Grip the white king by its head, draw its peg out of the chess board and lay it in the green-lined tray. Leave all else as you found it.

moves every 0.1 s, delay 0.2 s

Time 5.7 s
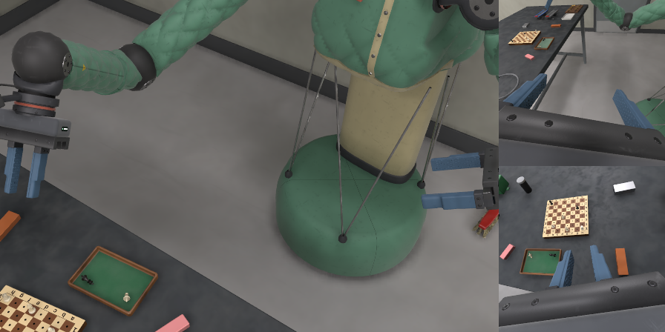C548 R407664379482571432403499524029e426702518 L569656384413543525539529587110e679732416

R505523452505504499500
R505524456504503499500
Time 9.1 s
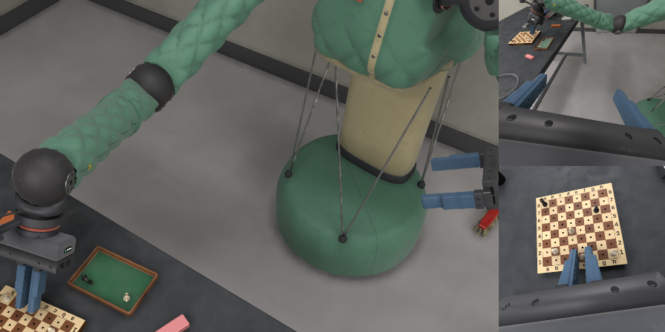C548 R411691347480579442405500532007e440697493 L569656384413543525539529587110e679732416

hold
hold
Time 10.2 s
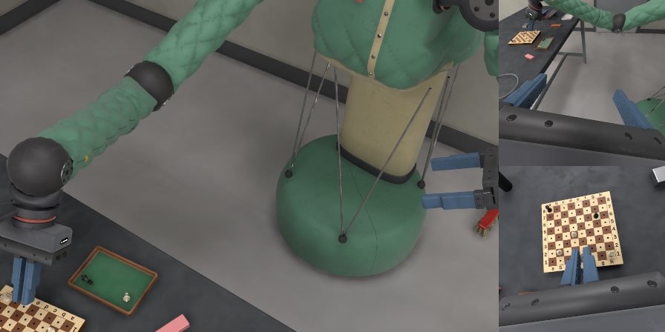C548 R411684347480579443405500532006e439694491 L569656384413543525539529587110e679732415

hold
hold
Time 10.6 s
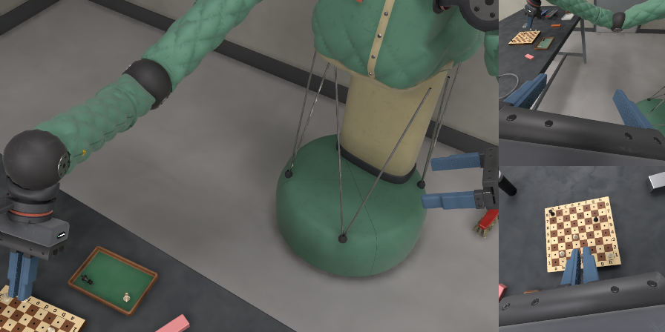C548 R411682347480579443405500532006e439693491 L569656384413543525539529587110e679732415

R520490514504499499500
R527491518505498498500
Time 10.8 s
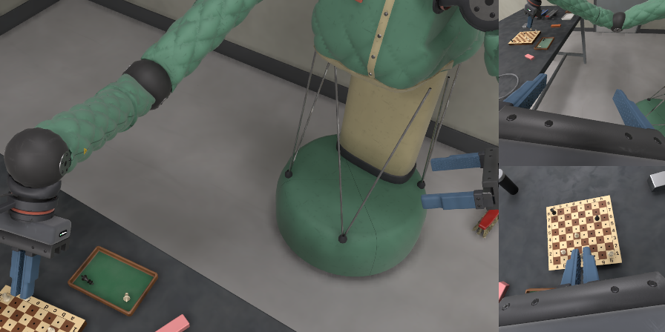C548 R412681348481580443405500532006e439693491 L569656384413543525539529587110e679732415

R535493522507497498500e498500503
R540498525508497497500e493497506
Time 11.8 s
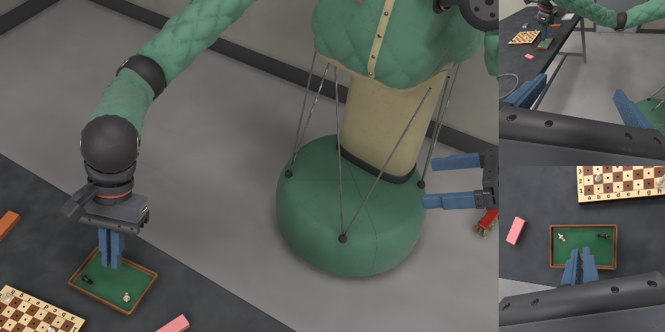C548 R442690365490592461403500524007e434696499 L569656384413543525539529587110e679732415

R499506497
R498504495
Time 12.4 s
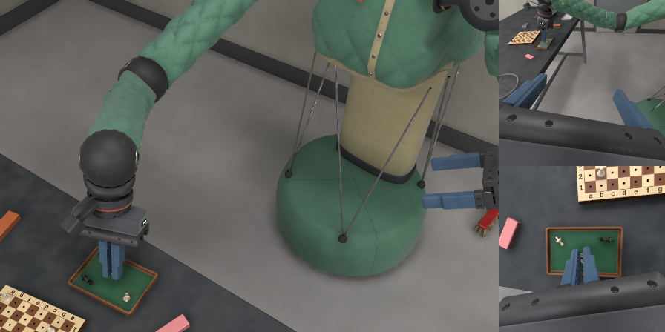C548 R441695362491592462403501524007e436696498 L569656384413543525539529587110e679732415

hold
R500501500
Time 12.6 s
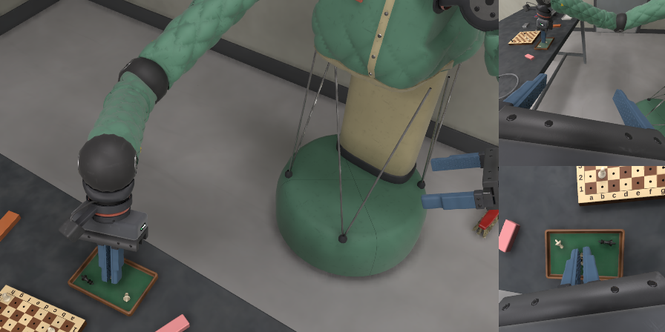C548 R441695362491592462403501524007e436696497 L569656384413543525539529587110e679732415

hold
hold
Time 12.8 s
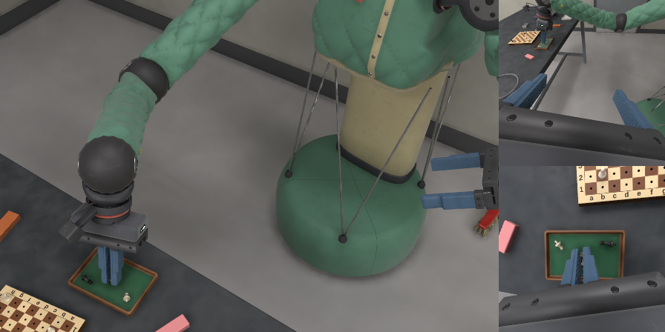C548 R441696362491592462403501524006e436696497 L569656384413543525539529587110e679732415

R501499501500500501514
hold
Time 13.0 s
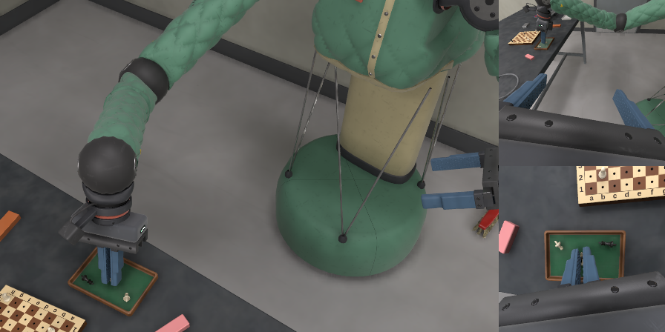C548 R441696362491592462403501524006e436696497 L569656384413543525539529587110e679732415

hold
R500499501
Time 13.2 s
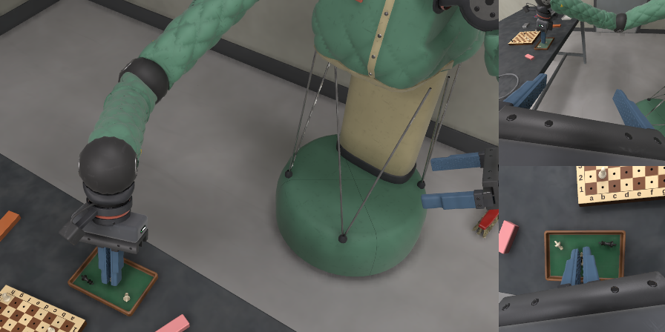C548 R441696362491592462403500524015e436696497 L569656384413543525539529587110e679732415

R500497501
R500492502498499500500
R501485503497499500500
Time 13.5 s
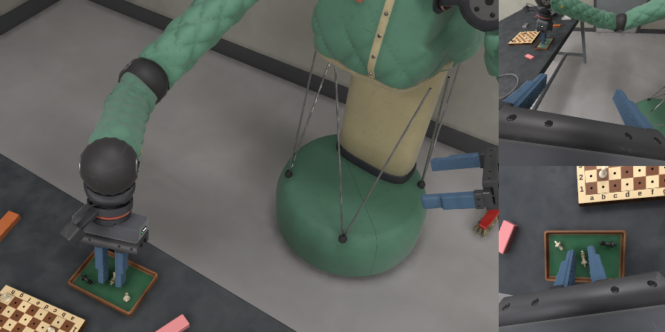C548 R441696361491592462403500524020e436696497 L569656384413543525539529587110e679732415

R501477505496500501500
R501469508495500501540e498496500
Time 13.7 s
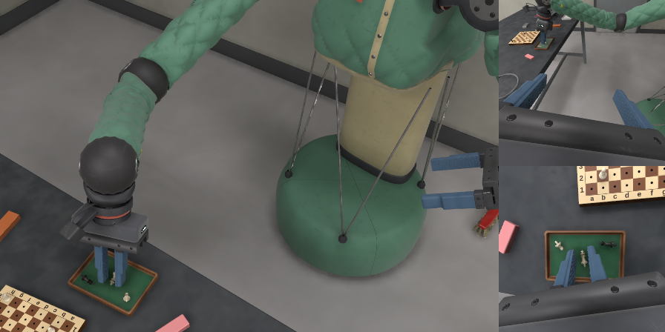C548 R441694362491592461403500523020e435696498 L569656384413543525539529587110e679732415

R503462514494500502540e496497504
R504459519493500502540e493497507
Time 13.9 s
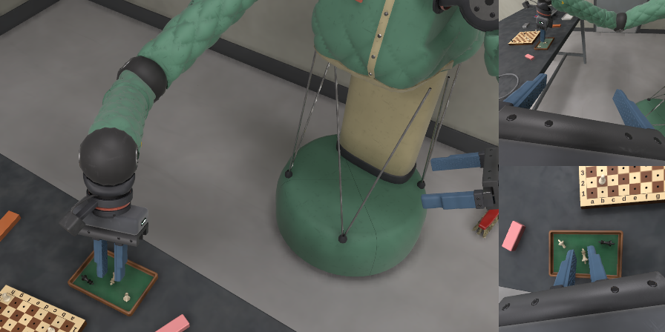C548 R441689362490590458403500523020e434695498 L569656384413543525539529587110e679732415

R505463521493500502540
R504470519494500501540
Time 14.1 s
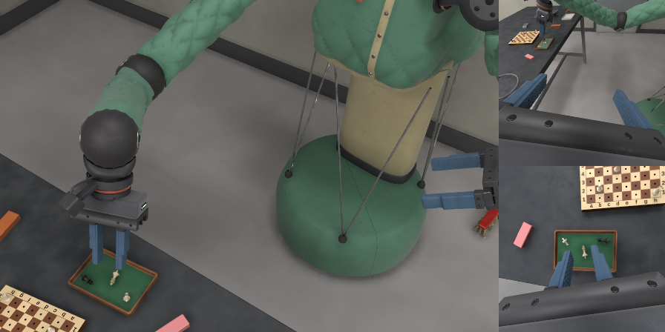C548 R442683365489589455403500523042e434695499 L569656384413543525539529587110e679732416

R503477516496500501540
R503485512497500501537
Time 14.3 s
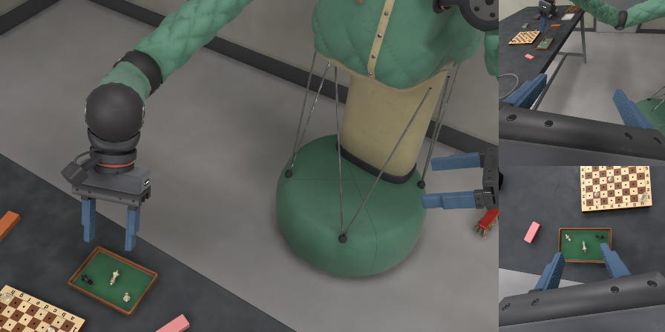C548 R443674370488585449403500523062e430694503 L569656384413543525539529587110e679732415

R502491507
hold
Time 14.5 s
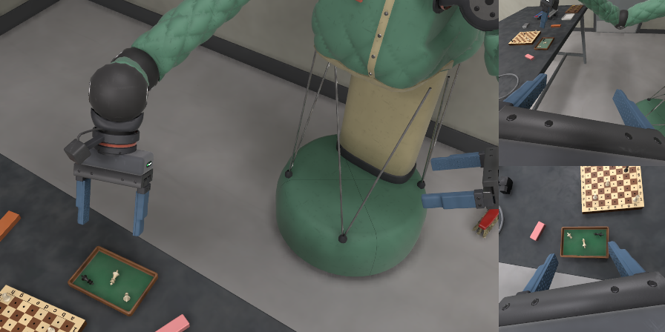C548 R443670373487584447403500523101e429694504 L569656384413543525539529587110e679732415

hold
hold
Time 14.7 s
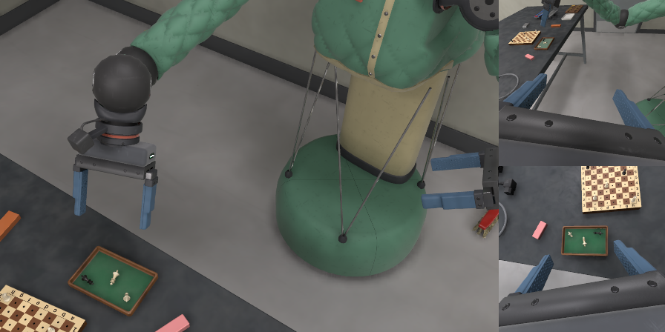C548 R444668374487583446403499524101e429694505 L569656384413543525539529587110e679732415

hold
hold
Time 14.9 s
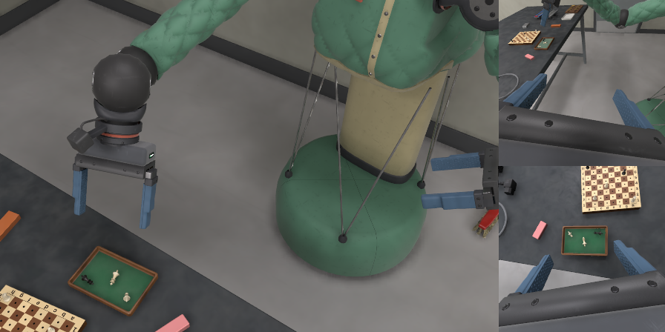C548 R444668374487583446403500524108e429694505 L569656384413543525539529587110e679732415

hold
hold
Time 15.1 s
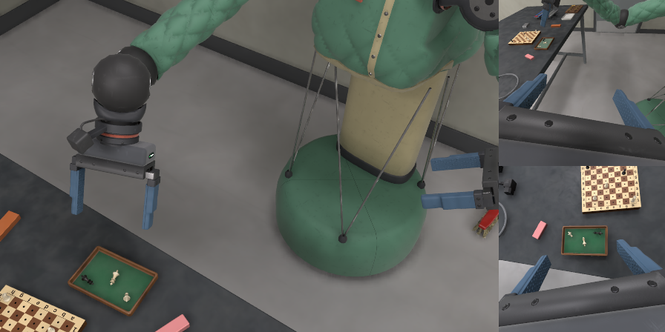C548 R444668374487583446403500524110e429694505 L569656384413543525539529587110e679732415

hold
hold
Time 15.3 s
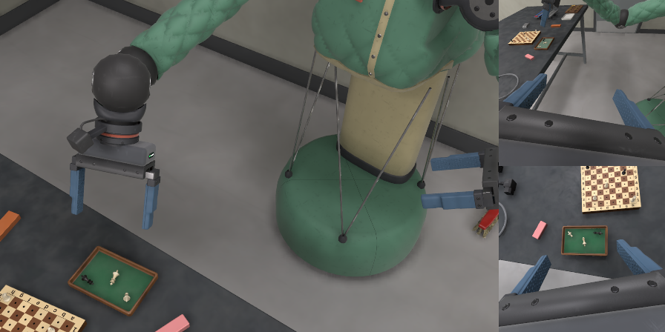C548 R444668374487583446403500524110e429694505 L569656384413543525539529587110e679732415

hold
hold
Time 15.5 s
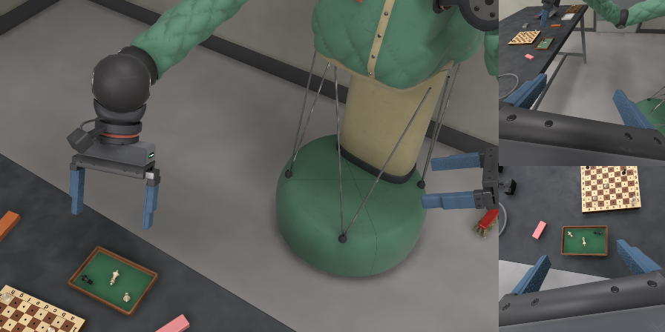C548 R444668374487583446403500524110e429694505 L569656384413543525539529587110e679732415

hold
hold
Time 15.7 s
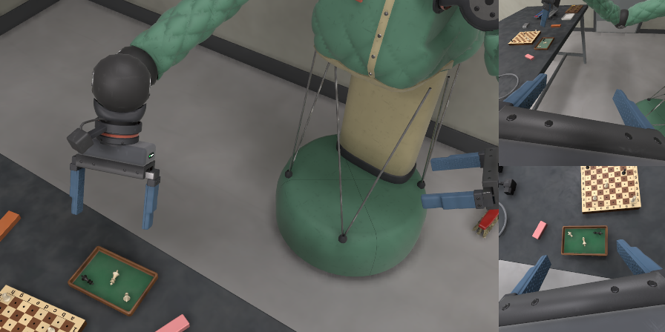C548 R444668374487583446403500524110e429694505 L569656384413543525539529587110e679732415

done
